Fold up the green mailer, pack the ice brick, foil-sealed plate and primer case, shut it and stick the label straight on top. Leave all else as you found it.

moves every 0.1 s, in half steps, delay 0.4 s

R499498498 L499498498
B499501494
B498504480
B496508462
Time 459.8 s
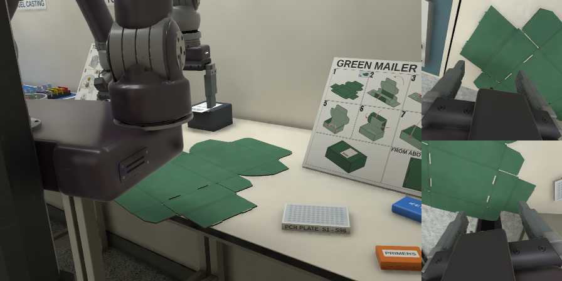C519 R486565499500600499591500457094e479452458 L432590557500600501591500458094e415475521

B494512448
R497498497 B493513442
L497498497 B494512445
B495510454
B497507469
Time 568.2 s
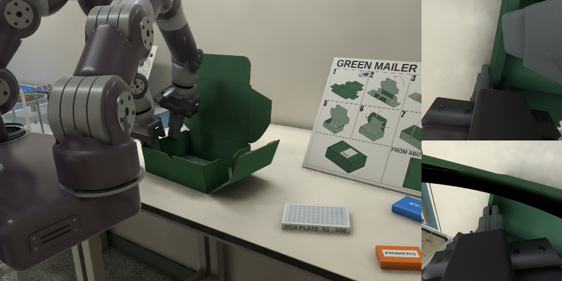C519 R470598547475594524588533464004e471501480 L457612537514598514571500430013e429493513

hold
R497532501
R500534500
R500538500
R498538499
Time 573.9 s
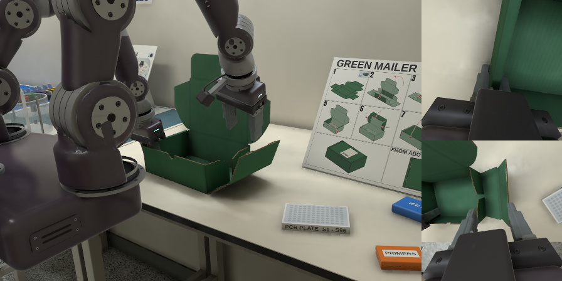C519 R518579480507590543571525435056e480472430 L457614537513598513571500430013e429493513

R496562502527502524500
R497520501510502507500
hold
hold
hold
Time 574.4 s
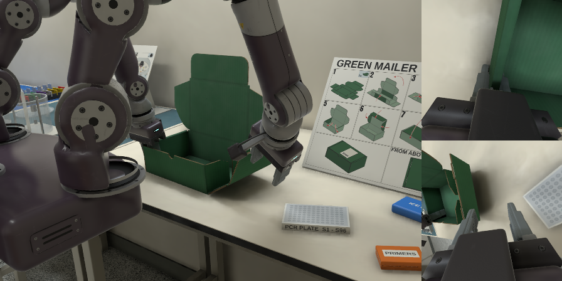C519 R524599469487572568555563444056e508493424 L457614537513598513571500430013e429493512

hold
R497498501
R498498503
hold
hold
hold
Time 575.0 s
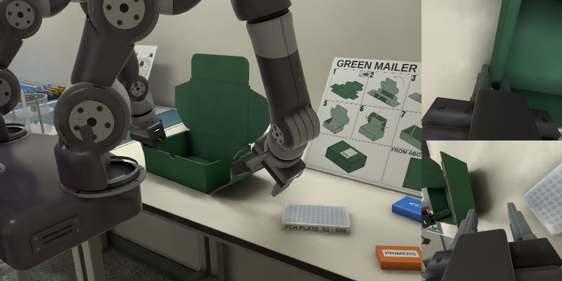C519 R524600469487571570554564445056e508494424 L457614537513598513571500430013e429493512

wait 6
R496498499
R490498508499498502500
R471500529
R453502548499496502500
R444502557497494505500
R443500558493492507500
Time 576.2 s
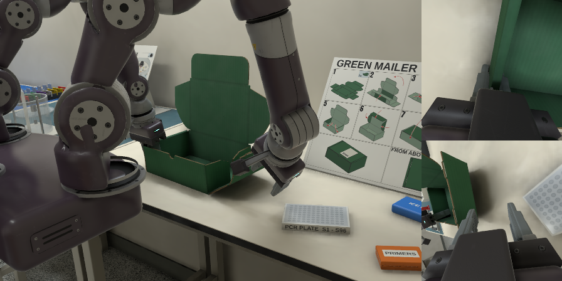C519 R524600470486571569554564445056e508494425 L457614537513598513571500430013e429494513

R443498555493492507500
R445496552495492507500
R451492544495492507500
R458490537494494505500 L497506501
R463486533492494502500
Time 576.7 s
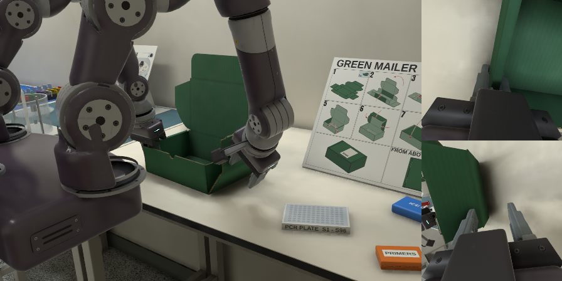C519 R510601484479573565554564445057e502492437 L457614537513598513571500430013e429493512

R467484531486494495500
R464494531476494486500
R467508531465496476500
R476522520457498463500
R486530510459500460500
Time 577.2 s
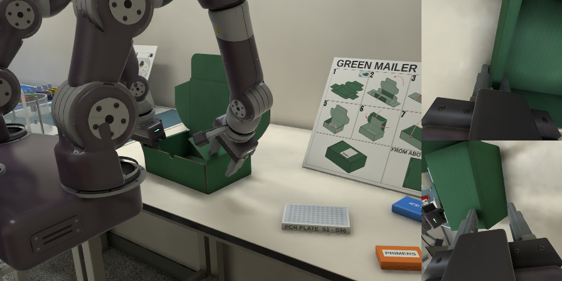C519 R500598494474578557556560443056e494488445 L457614537513598513571500430013e429494513

R495526504470500470500
R500524500477500477500e479508541
R504526498482500480500e484514535
R506524495487502484500e489516527
R506520492489502488500e490518515 Le503506502
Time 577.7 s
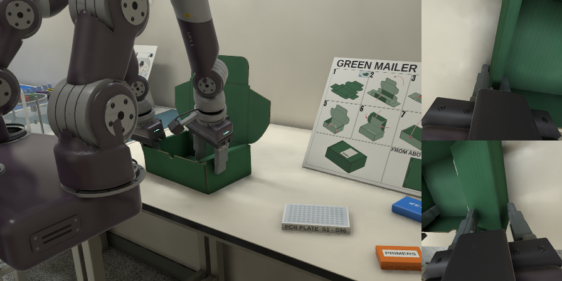C519 R495603499499596527569520430056e481484458 L457614537514598513571500430013e429494513

R508520488491502489500
R512514489493502488500
R509506494496500492500
hold
hold
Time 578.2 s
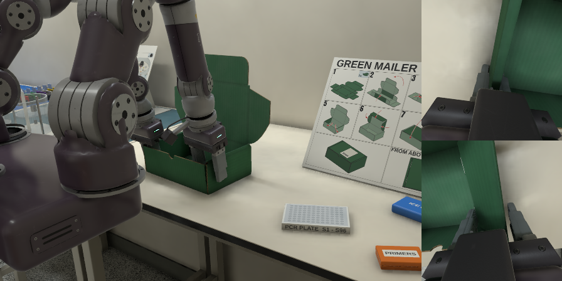C519 R496609498511598516570503429057e478488464 L457614537514598513571500430013e429493512

hold
L498498499
hold
hold
hold
hold
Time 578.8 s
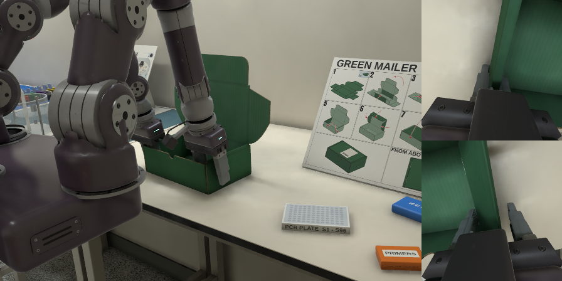C519 R497610497514598514571500429057e477490463 L457614537514598513571500430013e429493513

R503500495500500500460 L498498499500500500514
R505500493499500502460 L498492499
R503500495499500502470 L497458498497500498500
L497420498491500492500
R499498497 L504400501483506489500
L521398502477514487500
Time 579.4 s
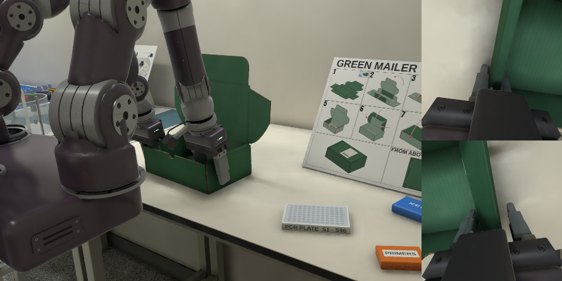C519 R497610497514598514570500429029e478490463 L457614537513598513572500430027e429493512

R501498498498500499495 L550420491478524490500
R501500498498500499504 L576446477482530490500
R501500498 L591476463489532495500
L598494456495532497500
L599500451498530496500
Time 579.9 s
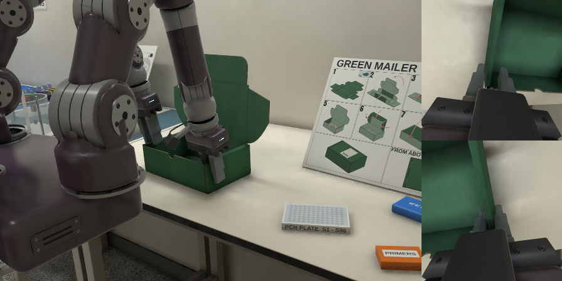C519 R498610497513598514570501429015e478490463 L460592537522598500566485426027e417480508

L590502453498528496500
L556500468498518496500
hold
L501498498
hold
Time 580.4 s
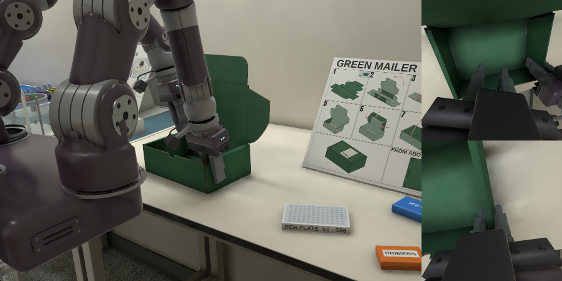C519 R498610497513598514571500429015e478490463 L485587527523596486542478412027e430487506

hold
hold
hold
hold
hold
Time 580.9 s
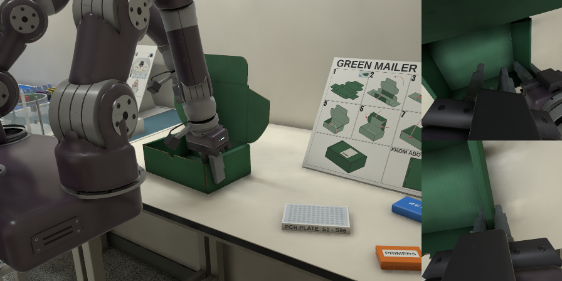C519 R498610497513598513570500429014e478490463 L490588525523596484537476410027e431488506

L540498477490502500478
L582500451481502499500
L586510438486502500500
L570520436
L542528456
L515534481
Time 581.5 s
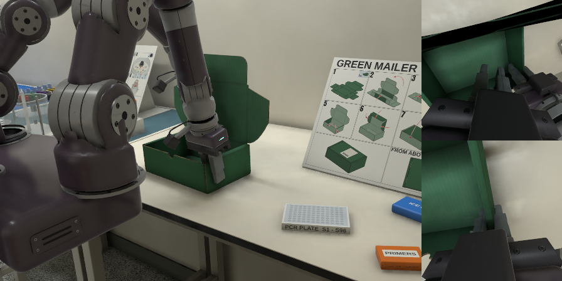C519 R498610497513598513570500429014e478490463 L498588520523595478536470412001e437492506

L502532494
L499528497
R498502499 L498524499
R499506497 L499530497
R499508497 L499534497
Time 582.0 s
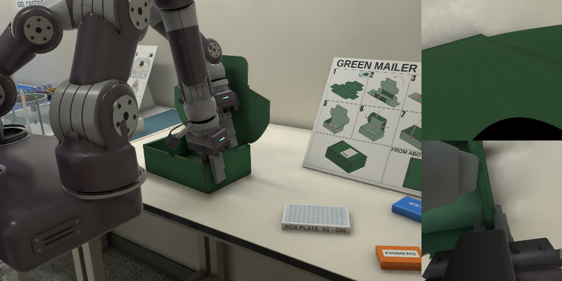C519 R498610497513598513570500429014e478490463 L509595511523594475536468412001e445500503

R498512499 L499538497
R498514499 L499538497
R500514500 L499536497
R500516500 L499536497
R500518500
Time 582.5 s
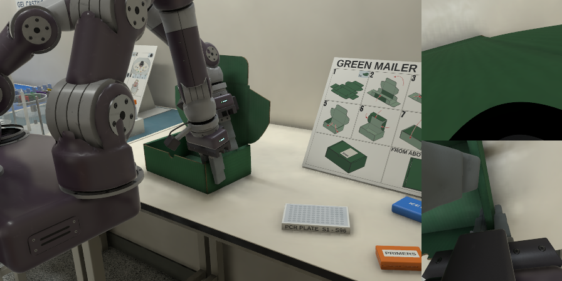C519 R498611497514598514570500429015e478491464 L509596511525593475535467412002e445501504

R502518501
R503518502498498499500
R503516502
R503514502
hold
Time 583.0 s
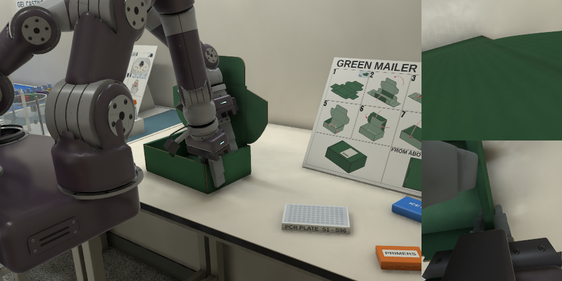C519 R497613496513598514570501429015e479492464 L509597511526593475535467412003e445501504

hold
L498524496
L497510498
L497492498
L493476503
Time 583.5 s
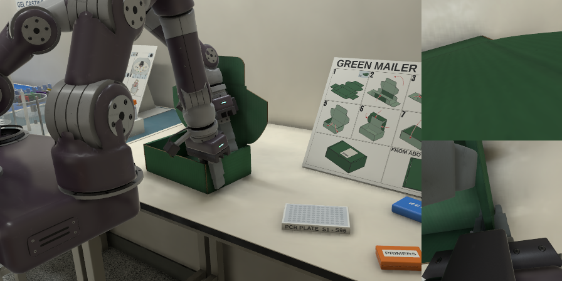C519 R497614496514598514571500429014e479493464 L509597511526593475534467412003e445501504

R502508501 L478460521
L453458541502500501500
L421468560512500501500
L402478566519498501500
L432488543513498502500
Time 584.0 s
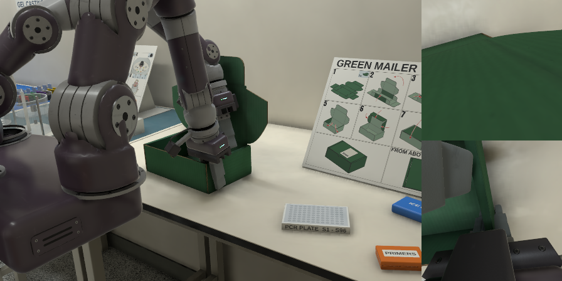C519 R498614497514598514571500429014e478493464 L507592513524594475535468412001e442498504

L474498514
hold
hold
R498458499499500502540 L500498500502500501539
R501410498499502502540 L496498495
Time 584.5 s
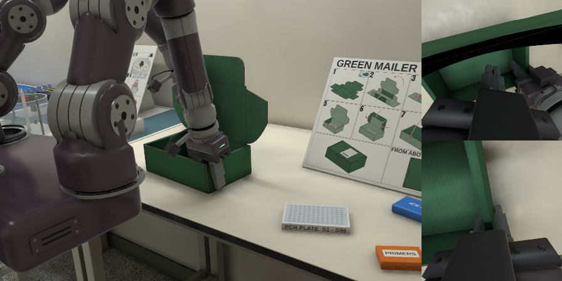C519 R498614497514598514571500429014e478493464 L490587525524596484537476410001e431488506

R507390493500506500540 L473498469
R523398484501514498529 L447498442
R563432468503536499500 L436496430
R605476453504556498500 L441498433
R621516447501566498500 L467500460
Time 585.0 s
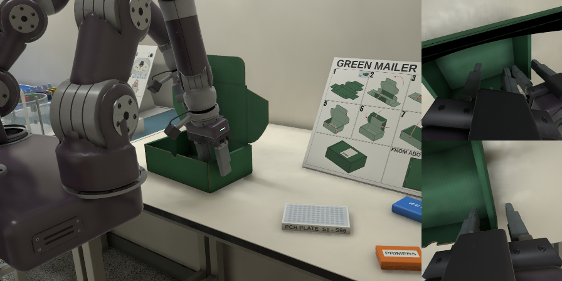C519 R499599497514598513569500428058e476481457 L488587523523596485537477410040e430486504

R623540448498572499500
R621542457497568501500
R614534464496560499500
R570518475497536498500
R523504487
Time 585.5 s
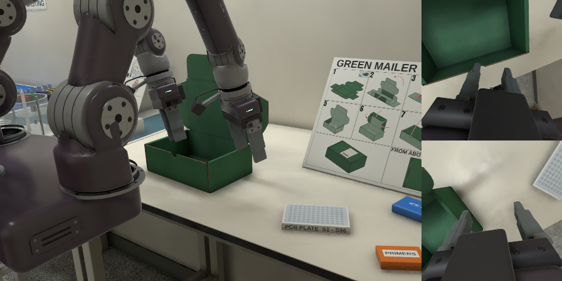C519 R525595485519598506526501404078e487482451 L477587510523596485537477410040e423480497

hold
hold
R499498502 L497500501
hold
R500496500 L498496499
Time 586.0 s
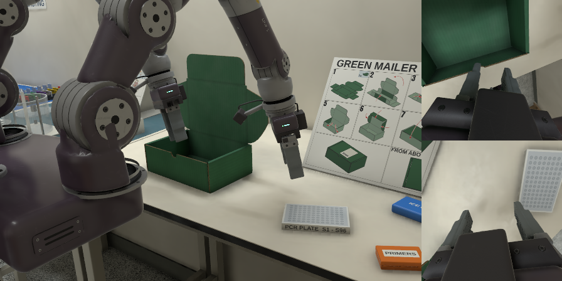C519 R541600480520598499499499400078e497488452 L477587510523596485537477410040e423480497

R498486499e503488502 L498486499e503486502
R497472498e503472502 L498472499e505472503
R497458498e503460502 L498460499e505460503
R498450499e500454500 L496450499e500454500
R499440502e497450498 L496440499e496448499
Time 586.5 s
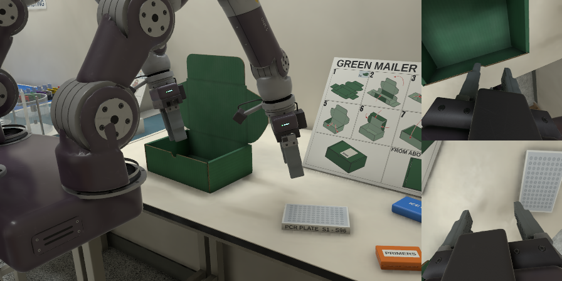C519 R541599480520598499499499400078e496487452 L477586510523596485537477410040e423479497

R497444501e498452499 L498444499e497452501
R497452498e500456500 L498452499e502458501
R498458499e502460501 L498458499e503460502
R500456500e502460501 L498458499e502460501
R498458499e503460502 L498458499e503460502
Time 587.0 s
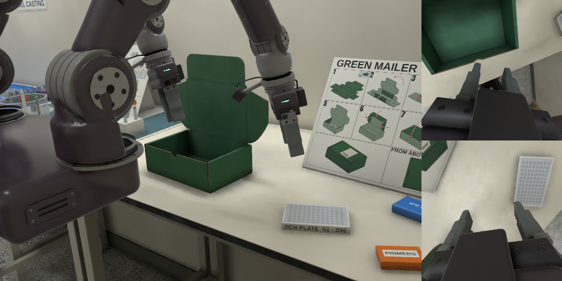C519 R541585480520598499499499400078e496474451 L477572510523596485537477410040e422465497

R497456498e502458501 L496456499e502458501
R497456501e502458501 L496456499e502458501
R497460501e503462502 L498462499e505460503
R498470499e507468505 L498472499e510468507
R498484499e507482505 L498486499e505484503
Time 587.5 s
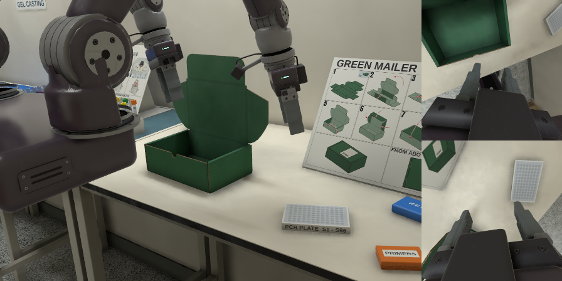C519 R541573480520598499499499400078e496462451 L477560510523596485537477410040e422454497

Le500498500
hold
hold
hold
hold
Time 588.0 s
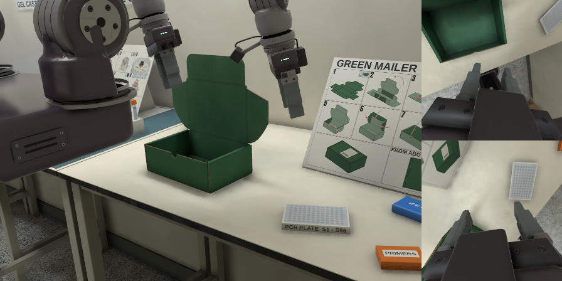C519 R541567480520598499499499400078e497455452 L477555510523596485537477410040e423447498

B503494498
B509483493
B516471488
B519464486
B517468488
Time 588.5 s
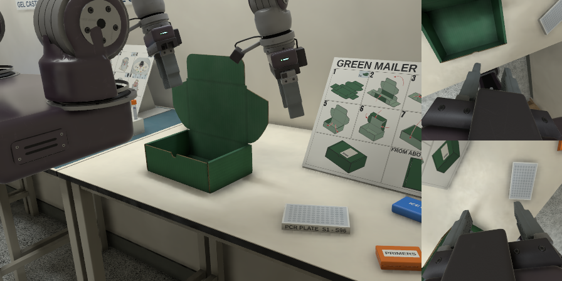C519 R541567480520598499498499400078e498455452 L477554510523596485536477410040e424447497

B511479492
hold
hold
hold
L497498501
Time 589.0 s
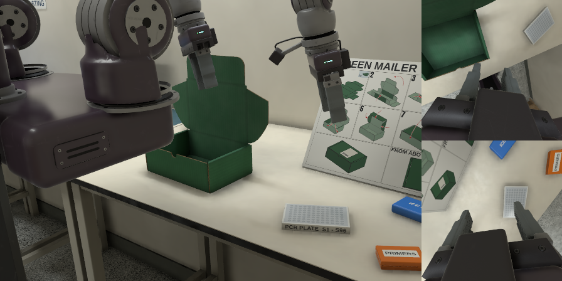C519 R563568469519598498494499400078e515455444 L501555502521596484533478408040e444447492

hold
hold
R502500497
hold
hold
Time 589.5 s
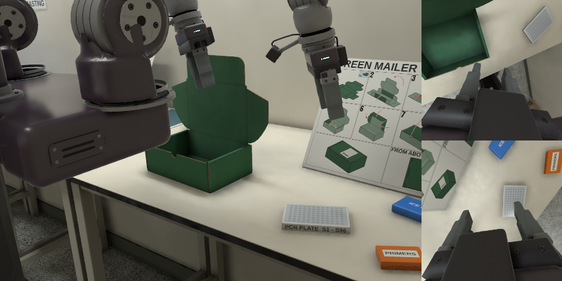C519 R560567470520598498494499400078e515456444 L497554503523596484533477408040e443447492

hold
R539532482500522500500 L452498524
R581564463500546500500 L406498550
R593574456501554498500 L388500560
R593572456501554498500 L383500559
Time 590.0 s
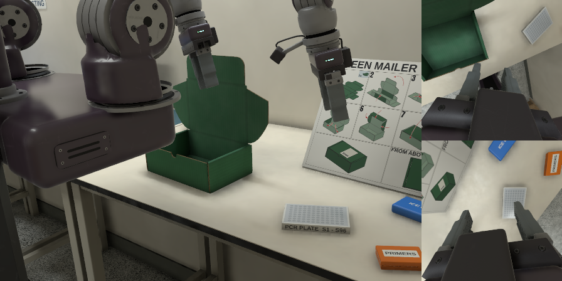C519 R560567470520598498494499400078e515455444 L497554502522596484533477408040e443447492

R590572457501552498500 L383498557
R591572455500552496500 L380498557
R591572455500554496500 L382500558
R586568459500550496500 L383502559
R554544474499532497500 L383500559501500503500
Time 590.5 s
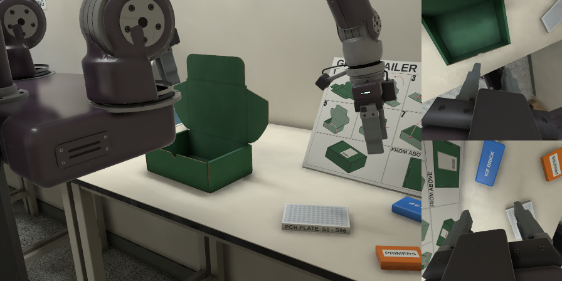C519 R584586460516598489450499413078e534477443 L469554518523596484533476408040e427443498

L391500555
R499496497 L428500533
L469500512
hold
hold
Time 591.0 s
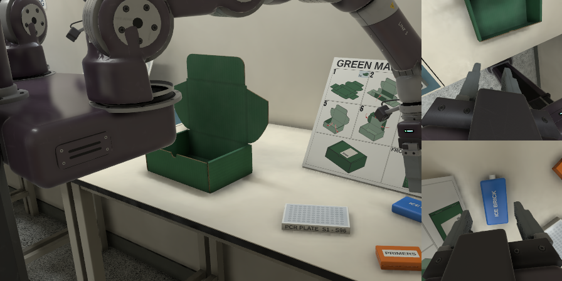C519 R601601452512598484424499436078e544499440 L439554533523596484533476409040e413443505

L501500498500500500500
hold
R498512496501504498500 L496498500
R496538488501510498500
R495552485502510501500
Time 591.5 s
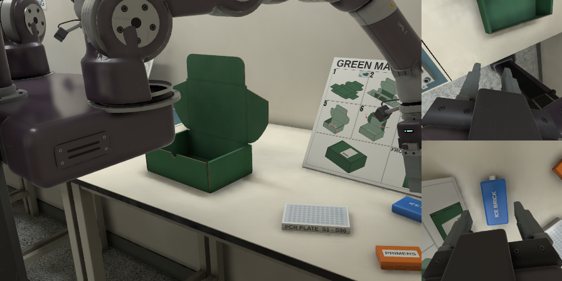C519 R601600452513598484424500435078e544499440 L435554535522596484533477408040e412443505

R498550492
R499542497
R498534499
R497522501
hold
